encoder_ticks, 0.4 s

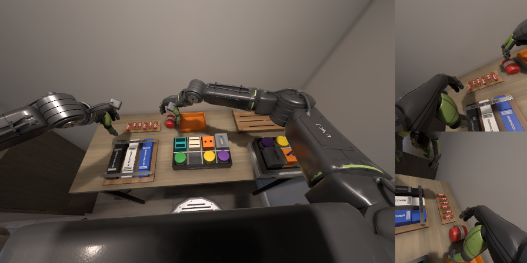R joints 76 15 -89 83 67 -42 28, 516 103 136, -7 19 -98, 67 73 9, 80, tips 15 -1 124, 24 94 125, 7 94 126, -10 40 66, -21 39 60. L joints 82 76 -86 132 49 -77 76, 427 305 202, 1 0 -100, -96 -26 -1, 63, tips 15 -8 124, 24 -86 126, 7 -86 125, -10 -40 66, -22 -39 60. Torso joints 463. Base. Head -3 56. Camera 95 -2 620, 56 -3 -83, -6 -100 0
2911,2224,1030,2995,2816,1565,2369,80,15,-1,124,24,94,125,7,94,126,-10,40,66,-21,39,60,2978,2909,1067,3545,2610,1172,2913,63,15,-8,124,24,-86,126,7,-86,125,-10,-40,66,-22,-39,60,463,0,0,2048,2009,2682

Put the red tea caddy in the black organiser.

2865,2205,1054,2979,2637,1524,2642,80,15,-1,124,24,94,125,7,95,126,-10,40,66,-21,39,60,2978,2909,1067,3545,2610,1172,2913,63,15,-8,125,24,-86,126,6,-86,125,-10,-40,65,-22,-39,59,463,0,0,2048,2009,2681
